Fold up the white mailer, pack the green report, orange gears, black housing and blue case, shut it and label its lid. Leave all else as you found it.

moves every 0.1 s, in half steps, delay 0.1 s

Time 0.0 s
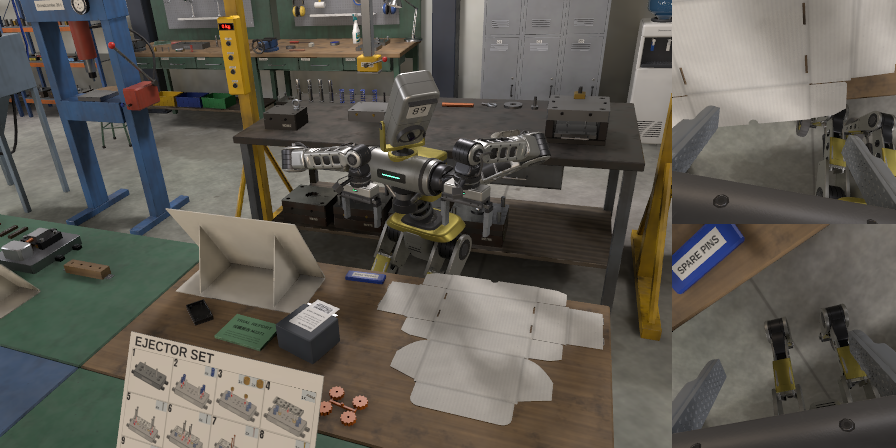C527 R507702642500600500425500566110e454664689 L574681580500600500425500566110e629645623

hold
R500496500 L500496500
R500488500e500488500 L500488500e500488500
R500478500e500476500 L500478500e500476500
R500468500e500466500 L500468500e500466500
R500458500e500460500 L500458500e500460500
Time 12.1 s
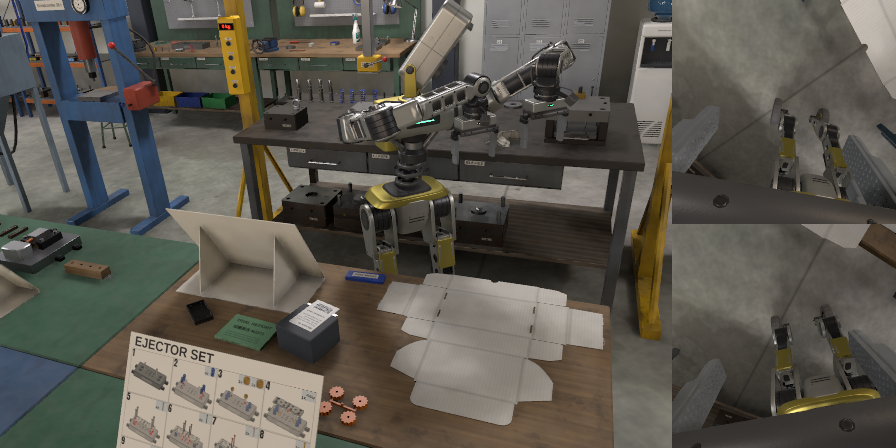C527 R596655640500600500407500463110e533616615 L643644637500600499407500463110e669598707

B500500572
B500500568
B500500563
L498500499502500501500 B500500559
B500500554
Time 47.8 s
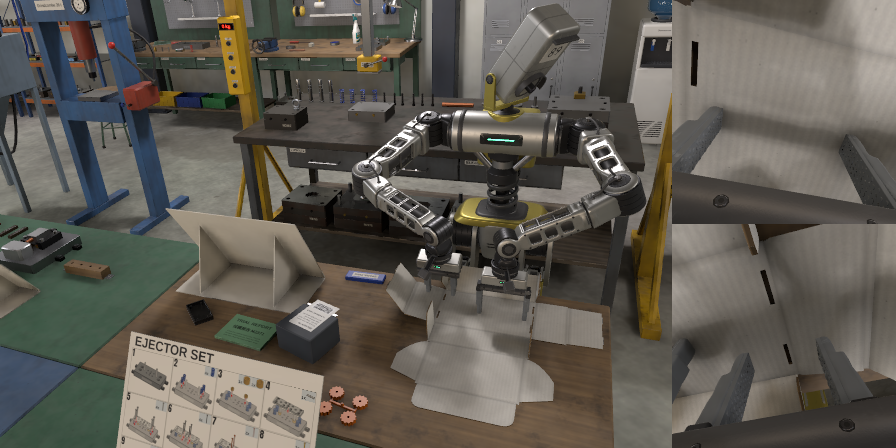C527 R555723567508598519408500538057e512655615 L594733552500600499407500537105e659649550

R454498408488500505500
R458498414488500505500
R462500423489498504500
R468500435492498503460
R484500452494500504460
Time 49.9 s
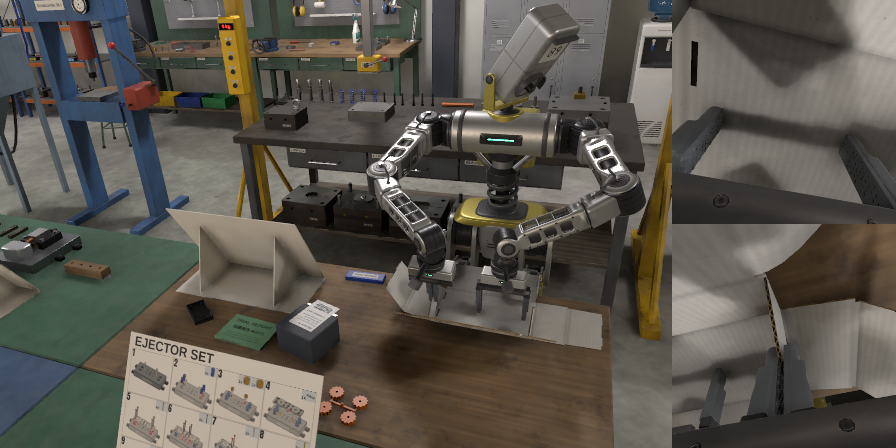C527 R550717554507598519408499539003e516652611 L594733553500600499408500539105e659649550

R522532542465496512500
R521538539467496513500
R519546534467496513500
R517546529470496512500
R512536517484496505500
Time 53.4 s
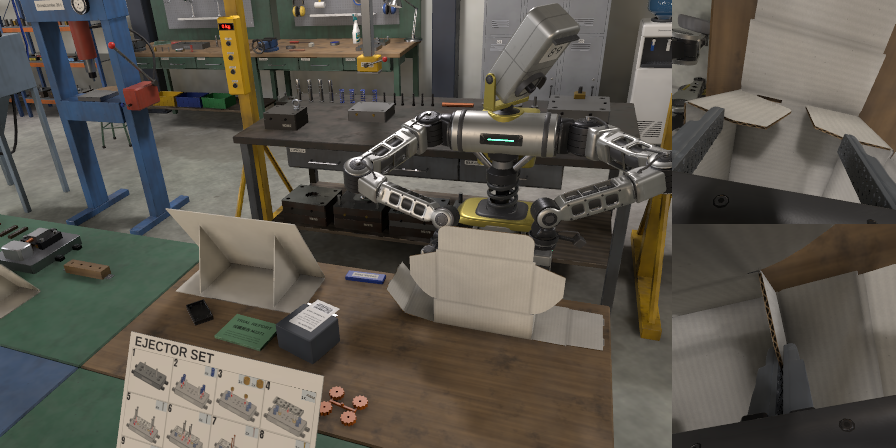C527 R554724564489596473408500538002e505655623 L614713548500600500462500408095e683638551

L493524483497500501493
L497530492
L500532496
L503532499
hold
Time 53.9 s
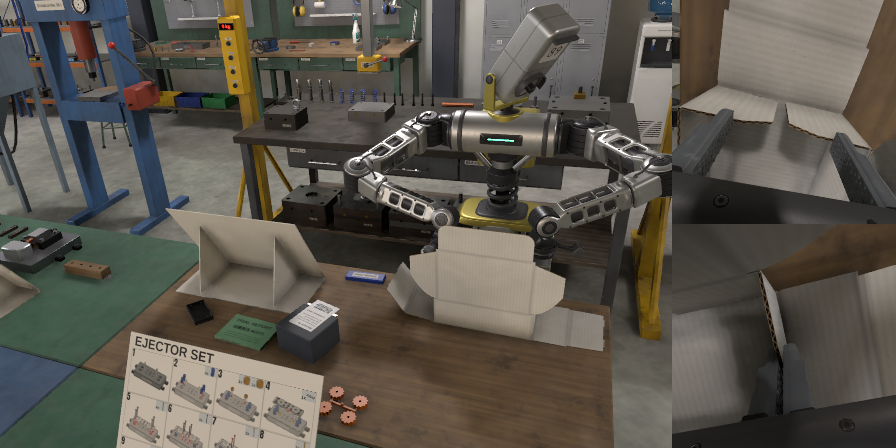C527 R554724564489596473407500538002e505655623 L612715544500600500462500408087e681639551

hold
R499508497505498498514
R497498492506498496500
R496458489506498492500
R494416495505500489500
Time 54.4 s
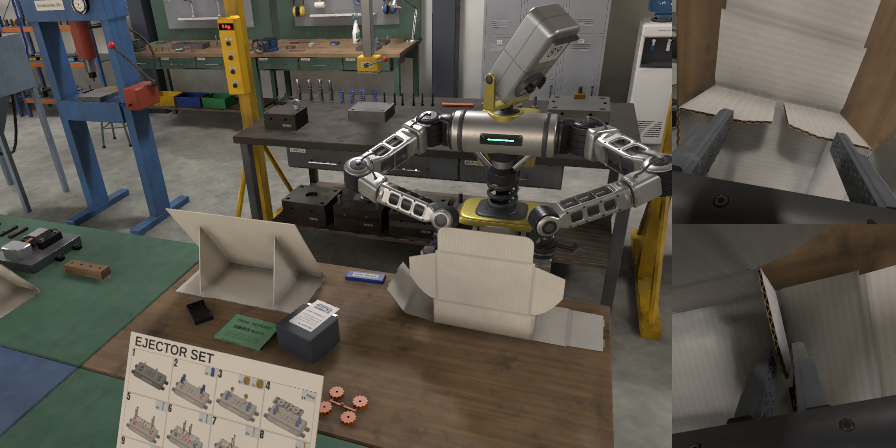C527 R554724564490596475407500537016e506655622 L612715543499600498462498408087e681639551

R473416509506500487500
R448438523508500488494 L506532505504500497504
R425468534508500488500 L506534505
R413490539507498486497 L505536507505500498504
R407502543507500486500
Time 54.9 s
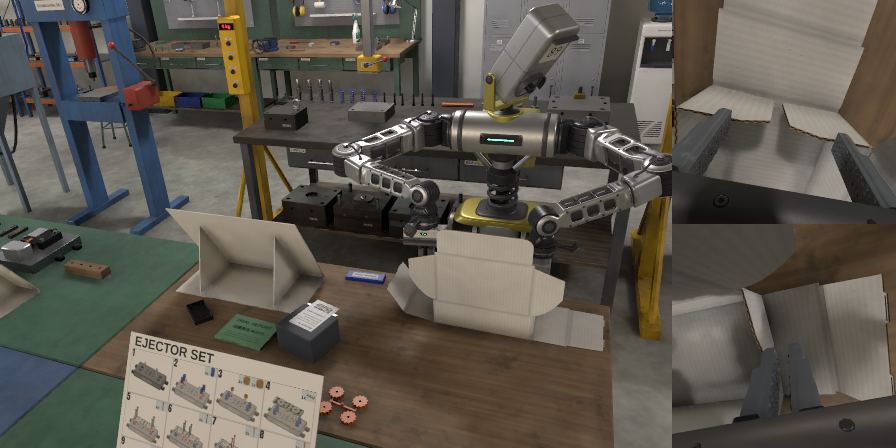C527 R544706568501598480408508537010e497646634 L612715543499600498462497408090e681639551

R405504542506500487495
R409512539506500487500 L508538506
R420526536506500487500
R452558521506500487500
R484586505507500490500
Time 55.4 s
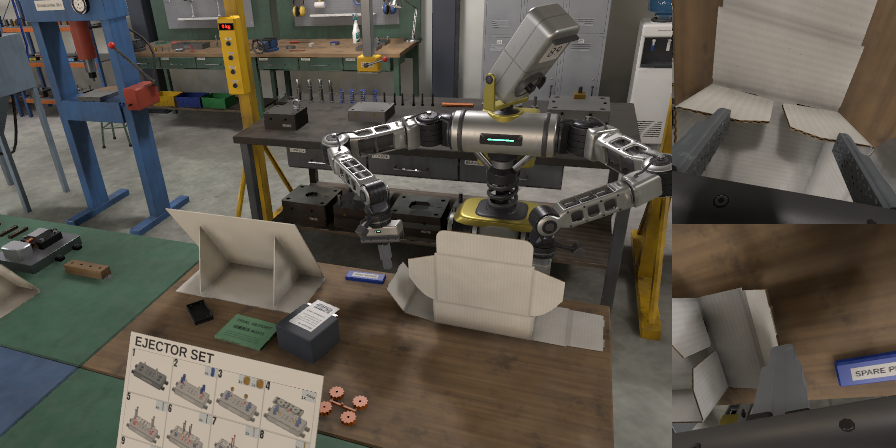C527 R518709581515598486409519538000e490647657 L612715543498600498462497408092e681639551

R502590496507500490500e506524479
R504576493504500491500e507522477
R503544495
R502516496
hold
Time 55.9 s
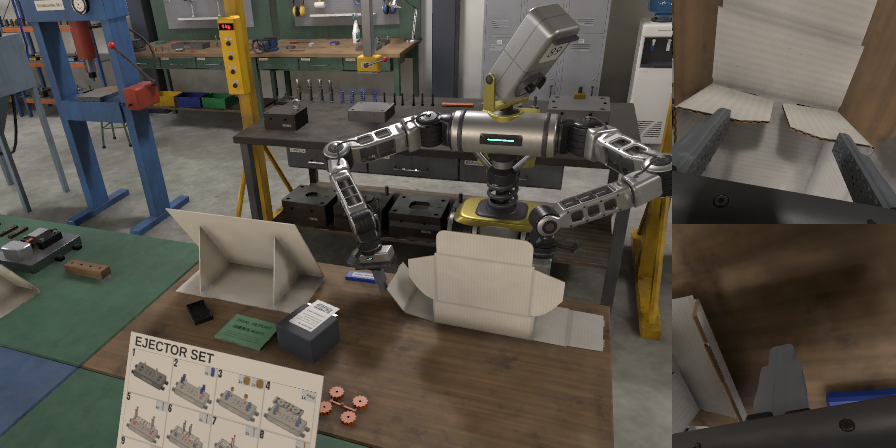C527 R518727581522597490411525538000e491652653 L612715543498600498462497408092e681639551

hold
R525508486495500488500 L509538509
R551512474490500475500 L508538511
R563508469488500470500 L510538512
R559496471487500473510 L511538514
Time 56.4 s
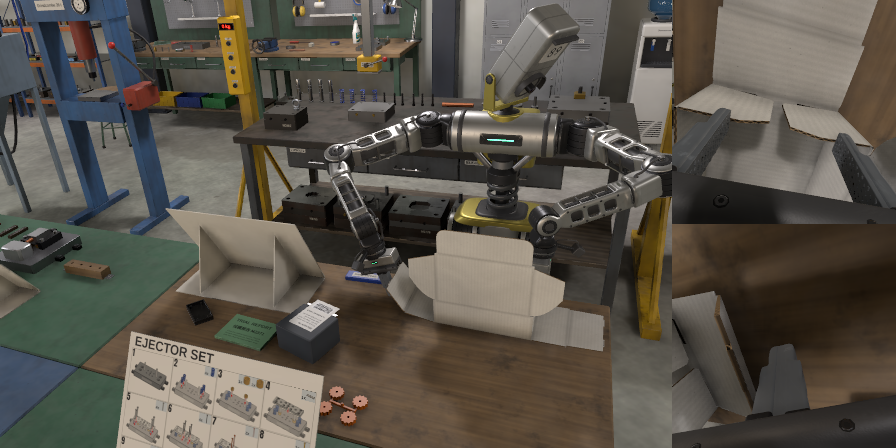C527 R527729577536592484416540536000e492655652 L612715543498600498462497408092e681639551

R544476479490502484508
R530458486493502496500
R528450485495502502504
R533454483495502502517
R538458481496502503500
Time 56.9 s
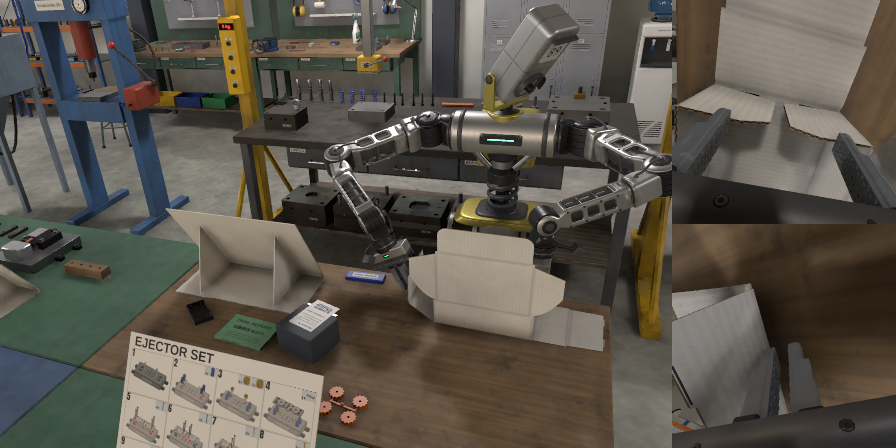C527 R536720573541588477419547535022e492654652 L612715544499600499462499408092e681639551

R541462480496504504517
R542466478495504506500
R545474478496504507516
R550482476496504507500
R550494476496504509505e512492457
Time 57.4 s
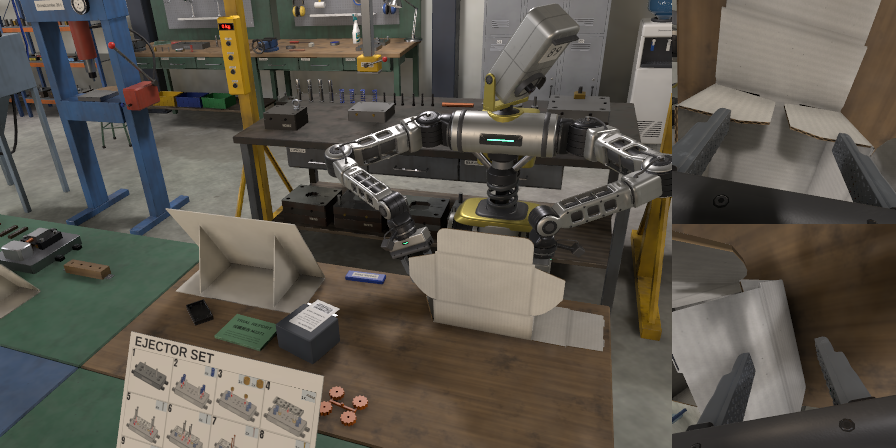C527 R549710568535589472417543536055e493652644 L612715544499600499462499408092e681639551

R547512477491506513500
R542528478488508519495
R531534487488508523500 L511538510502500496500
R520536492490506529493
R510536494494504530500
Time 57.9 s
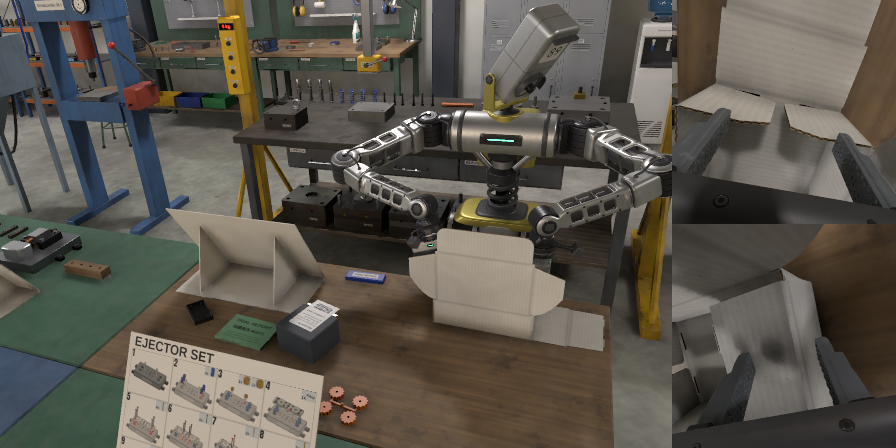C527 R559716564515591461412530537047e498654633 L612715544499600499462499408092e681639551

R502534496497504532491
R496532500499504533500
R498534499499502533493
R493532501501502534500
R492530503502500532495 L509538509
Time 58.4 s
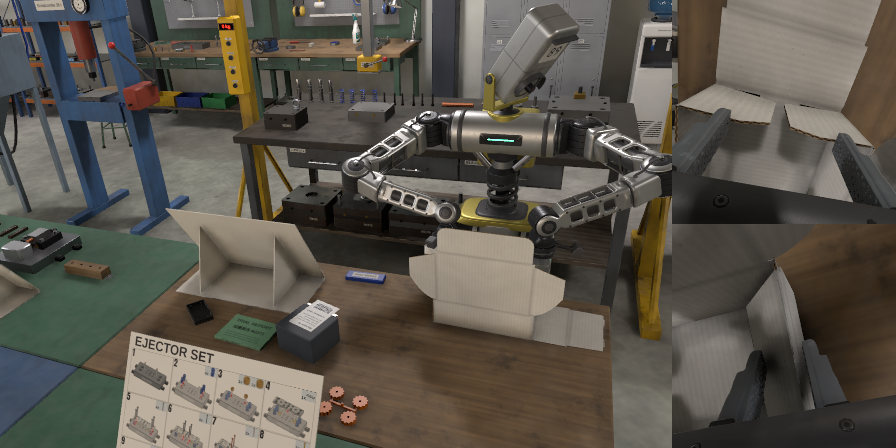C527 R558722564487590458408505539033e504656625 L612715544499600499462499408092e681639551

R485524504505500531500
R483526507507498530500
R487522504505500521500
hold
hold
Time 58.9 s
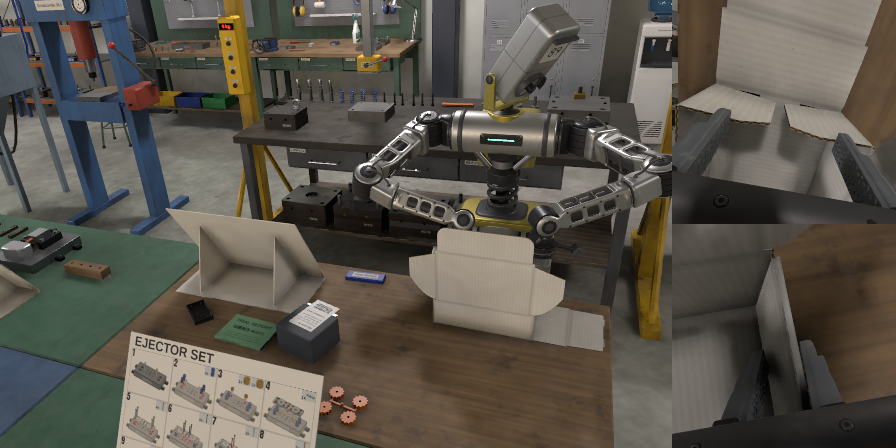C527 R556725565466584458409483539030e511658617 L612715544499600499462499408091e681639551

R493510501506500501500
hold
hold
R489514504506500510496
R484518505510500516500
